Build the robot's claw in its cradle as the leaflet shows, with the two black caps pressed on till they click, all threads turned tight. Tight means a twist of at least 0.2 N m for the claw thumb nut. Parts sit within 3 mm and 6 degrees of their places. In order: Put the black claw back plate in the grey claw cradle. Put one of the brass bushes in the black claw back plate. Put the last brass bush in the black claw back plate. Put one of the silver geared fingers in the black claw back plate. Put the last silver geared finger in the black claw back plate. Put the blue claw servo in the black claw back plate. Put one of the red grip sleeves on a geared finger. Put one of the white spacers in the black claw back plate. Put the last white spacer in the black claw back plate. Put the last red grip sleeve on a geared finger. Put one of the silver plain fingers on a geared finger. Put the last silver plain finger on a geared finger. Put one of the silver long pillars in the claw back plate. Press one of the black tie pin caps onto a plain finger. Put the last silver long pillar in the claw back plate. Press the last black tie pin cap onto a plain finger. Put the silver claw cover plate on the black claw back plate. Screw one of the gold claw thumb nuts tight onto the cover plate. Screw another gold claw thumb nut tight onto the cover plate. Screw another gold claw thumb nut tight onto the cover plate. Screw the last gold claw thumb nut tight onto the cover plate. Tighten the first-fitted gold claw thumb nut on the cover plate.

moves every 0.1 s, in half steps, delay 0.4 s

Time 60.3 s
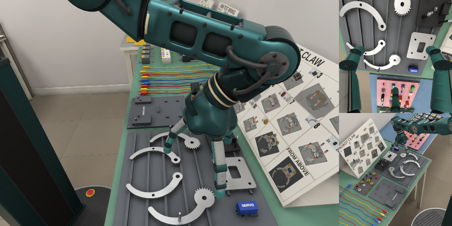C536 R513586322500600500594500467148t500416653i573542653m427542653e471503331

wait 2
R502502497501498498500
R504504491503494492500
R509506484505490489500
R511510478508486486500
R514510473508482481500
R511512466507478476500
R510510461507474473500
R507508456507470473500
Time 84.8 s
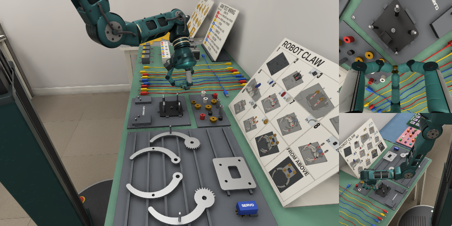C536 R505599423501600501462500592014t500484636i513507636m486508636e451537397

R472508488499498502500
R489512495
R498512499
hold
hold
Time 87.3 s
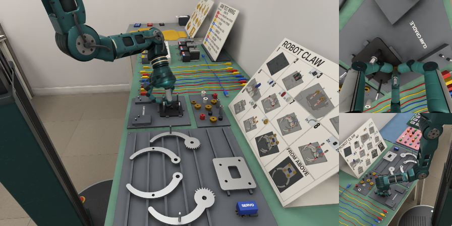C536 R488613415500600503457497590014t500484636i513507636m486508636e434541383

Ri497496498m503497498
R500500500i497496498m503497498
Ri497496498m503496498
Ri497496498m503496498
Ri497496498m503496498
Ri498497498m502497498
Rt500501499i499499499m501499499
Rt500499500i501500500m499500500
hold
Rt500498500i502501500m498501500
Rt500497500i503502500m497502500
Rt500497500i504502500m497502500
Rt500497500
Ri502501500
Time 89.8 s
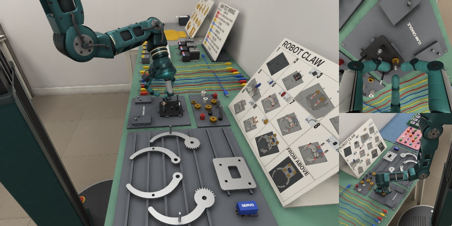C536 R488602415501600503456497590026t500478637i519511636m482511636e433541382

R555500509498466499500
R555500509498466499500
R556500508498466499500
R556514508498466499500
R554530511498466499500
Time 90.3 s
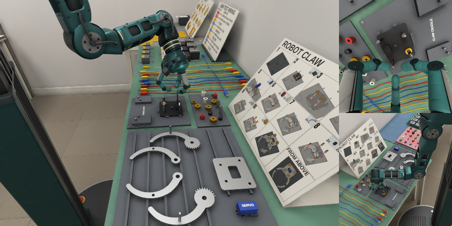C536 R501599417500600502434498575026t500478637i519511636m482511636e438540386

R545548510500472497500
R534556507500478497500
R519552501501488498500
R507538500
R500520500
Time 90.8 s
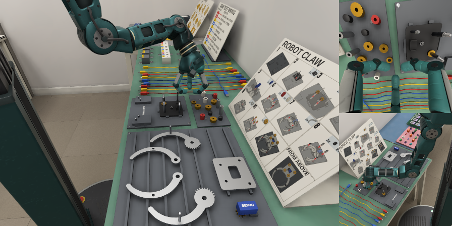C536 R515603419499600500414499551026t500478637i519511636m482511636e446539390

R500508500
hold
R500500500
hold
R497504500
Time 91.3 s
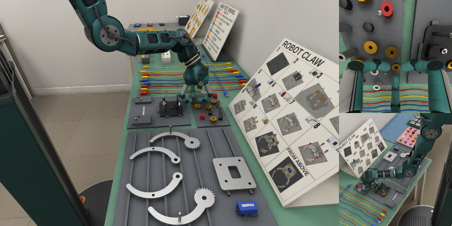C536 R519613420500600500411500545026t500478637i519511636m482511636e450538392

R499508502
R500512500
R500510500
R500508500
R500506500
R500504500
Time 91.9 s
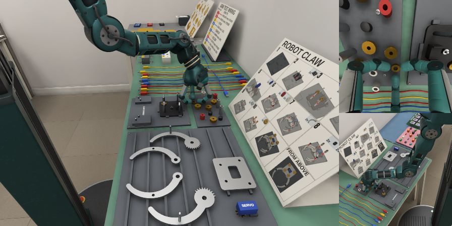C536 R519614420500600501411500545026t500478637i519511636m482511636e450538392

hold
hold
Rt500504500i497498500m503498500
Rt500505500i496498500m504498500
Rt500505500i496498500m504498500
Rt500504500i496498500m504498500
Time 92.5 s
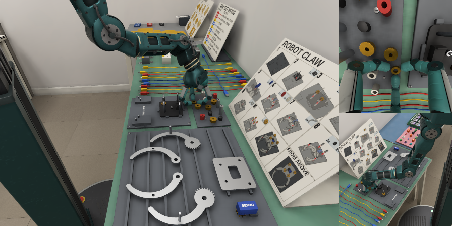C536 R519616420500600500411500545026t500478637i519511636m482511636e451537393

Rt500504500i496498500m504498500
Rt500499500i499500500m501500500
Rt500500499i497498498m503498498
Rt500502497i496498496m504498496
Ri496498497m504498497
Rt500503499i496498498m504498498
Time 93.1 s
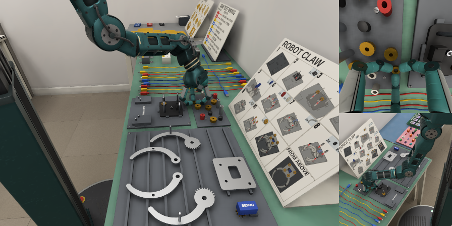C536 R519616420500600500411500545015t500485637i514508637m486508637e451537393

hold
hold
hold
R498486499
R495468497
R481450489500506500500
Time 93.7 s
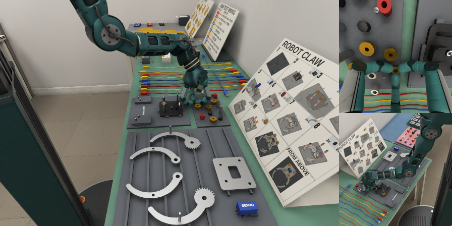C536 R518616420500600500411500545014t500485636i514508636m487508636e451537393

R466438479500512500500
R449438469499520502500
R436446462499524502500
R428468456499526502500
R427488454499526502500
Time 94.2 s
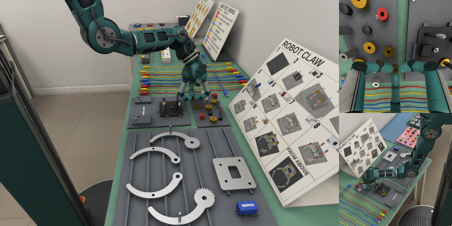C536 R516608418500600501412500548014t500485636i514508636m487507636e448538391

R431498456500526500500
R436500462500524500500
R450502470499520502500
R465506477499514502500
R483510490
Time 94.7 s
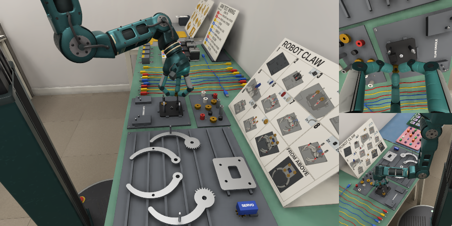C536 R499599408500600500424500565014t500485636i514508636m487507636e433541381

R494512498499502502500
R500508500i496497497
hold
hold
R502504501i497497497m502498498
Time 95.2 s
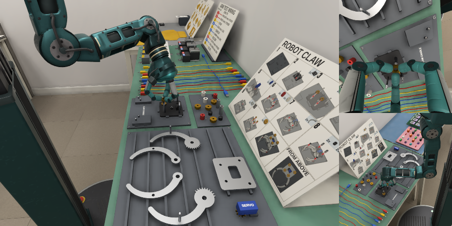C536 R489600402500600500433500575014t500485636i514508636m487507636e425541375

R500508503t500502499i498497498m502498499
R500508503i498497498m502498499
R502508501i498497499m502498499
R500508500i498497498
R500508500
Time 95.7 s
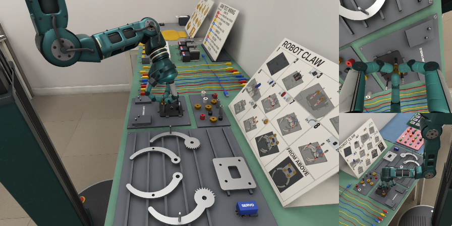C536 R489601402500600500434500575014t500485636i514508636m487507636e425541375

R498510499
R500508500
R500508500i498497498m502498498
R500510500i498497498m502498498
R500520500i498497498m502498498
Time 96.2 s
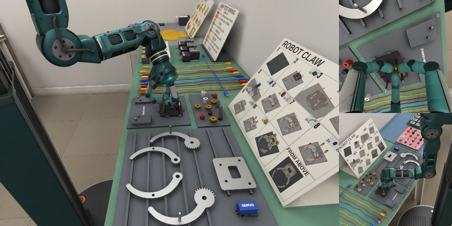C536 R489603402500600500434500575014t500485636i514508636m487507637e425541375

R500530500i498497498m502498498
R502534501i498497498
R500532500i498497499m502498499
R500522500i498497499m502498499
R500512500t500502498i498497498
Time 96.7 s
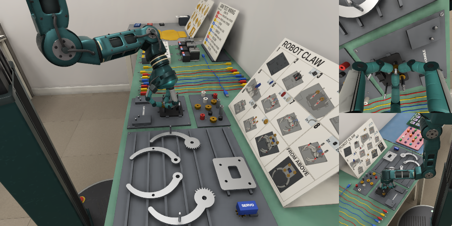C536 R489607402500600500434500575014t500485636i514508636m487507636e426541375

Ri498497498m502498498
Ri498497498m502498498
Ri498497498m502498498
Ri497497498m503497498
Rt500502499i498497499m502498499
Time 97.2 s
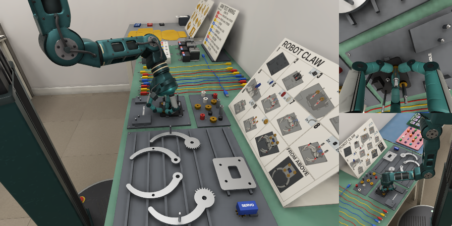C536 R489613402500600500434500575014t500485636i514508636m487507636e427541376

Rt500501500i499499500m501499500
Rt500499500i501500500m499500500
Rt500498500i501501500m499501500
Rt500497500i502501500m498501500
Rt500497500i503502500m497502500
Rt500497500m497502500
R500500500m497502500
Rt500498500
hold
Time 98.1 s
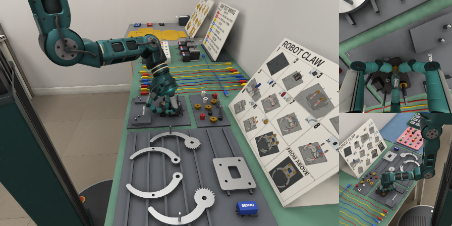C536 R489613402500600500434500575018t500482636i515509636m486508636e427541376

R500496500
R500478500
R500456500
R500434500
R500424500i501500501
R500430500
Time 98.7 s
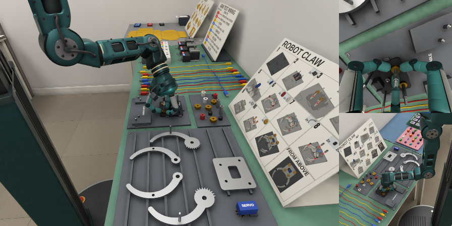C536 R489613402500600500434500575024t500479636i517510636m482510636e426541376

R500444500
R500468500
hold
hold
hold
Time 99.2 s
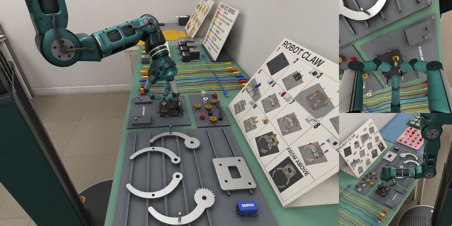C536 R489597402500600500434500575025t500479636i518510637m482510636e425541375

Rt500498503i502501502m498501503
Rt500485512i514508511m486508512
Rt500462518i534519518m466519518
Rt500450513i547527513m453527513
Rt500455504i541524504m459524504
Rt500473498
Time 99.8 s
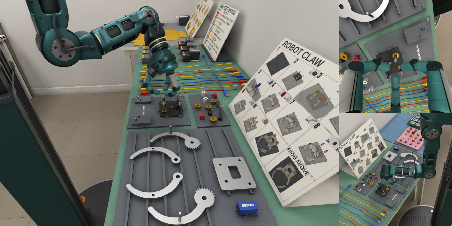C536 R489593402500600500434500575028t500477638i519511638m481511638e425541375

Rt500488498
hold
hold
R504498491t500511500i496498500m504497500
R506496477t500513500i491495500m509495500
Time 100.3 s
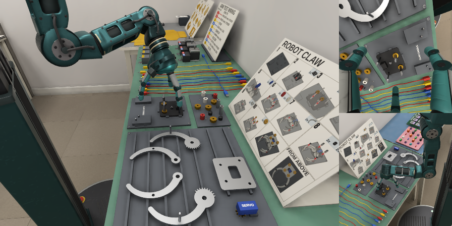C536 R489593402500600500434500575148t500418653i571541653m428541653e425541375

R510498461t500511499i491495499m509495499
R514500449t500506499i491495499m509495499
R517500441t500505500i491495500m509495500
R517500438t500504500i490494500m510494500
R517500438t500505500i490494500m510494500
R518500439t500506500i490494500m510494500
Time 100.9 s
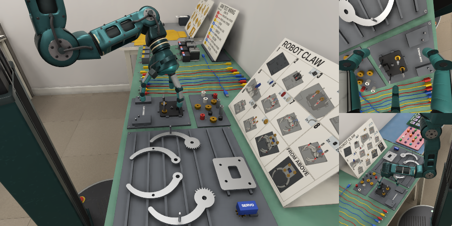C536 R490593398500600500434500575130t500428653i564537653m436537653e424541375

R518500439t500507500i490494500m510494500
R518500439t500508500i490494500m510494500
R517500438t500508500i490494500m510494500
R517498438498498499500t500509500i490494500m510494500
R518498439t500508500i490494500m510494500
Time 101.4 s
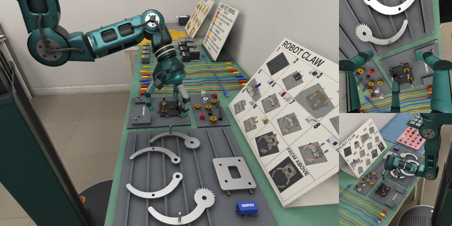C536 R495593382499600500434499575103t500436652i550529653m450529653e420541376

R519500438t500510500i495497500m505497500
R519500438t500512500i495497500m505497500
R517500438t500512500
R518500439t500503499i494496498m506496498
R518500439t500513496i481489493m519489493
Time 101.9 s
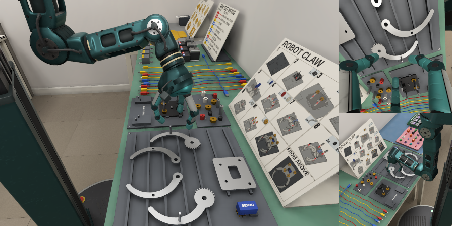C536 R499593366500600500433499574071t500449652i535520653m465520653e422541379

R518498439t500501500i499500500m501499500
R517498438t500510499i493496498m507496498
R518500437t500497502i510506503m490506503
R517500438
R518500439
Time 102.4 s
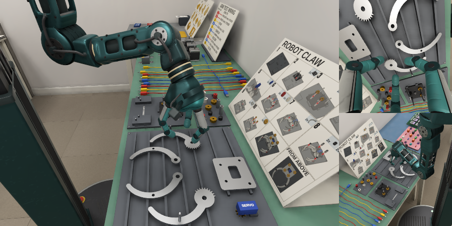C536 R504593349500600500433500574046t500464651i525514650m475514650e429541379

R518500439
R517498438
R517498438
R517498441
R515500447500498500500
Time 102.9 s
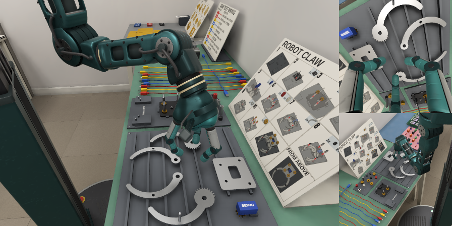C536 R509593333500600500433500574051t500465652i529517652m471517652e438541375

R510500461
R506500475
R504500488
R502502497
R502514501
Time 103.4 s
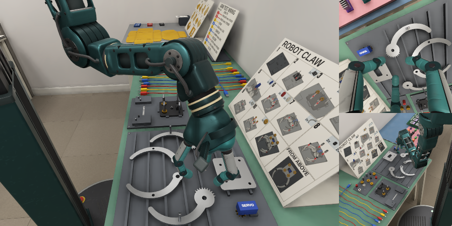C536 R513593317500600500433499574053t500465652i530517652m470517652e447539367

R499532502
R499550502
R500556500
R500548500
R500534500
